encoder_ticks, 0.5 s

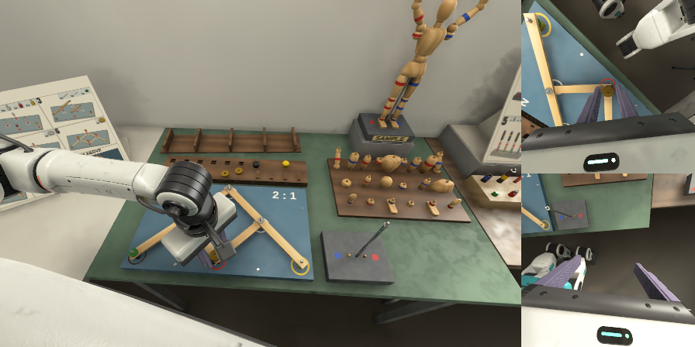R joints 101 85 -70 132 -67 112 -128, 280 -342 300, 0 0 -100, 0 -100 0, 128. L joints 62 51 -85 135 -115 91 -31, 288 173 61, 0 1 -100, -91 42 0, 36. Torso joints 339. Base. Head 16 50. Camera 144 21 564, 62 18 -76, 28 -96 0
3197,3010,1255,3548,1284,3322,592,128,2749,2623,1082,3588,743,3084,1694,36,339,0,0,2048,2231,2614

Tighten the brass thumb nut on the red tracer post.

3196,3010,1254,3549,1282,3320,592,128,2666,2614,1170,3586,722,3133,2387,36,340,0,0,2048,2231,2614
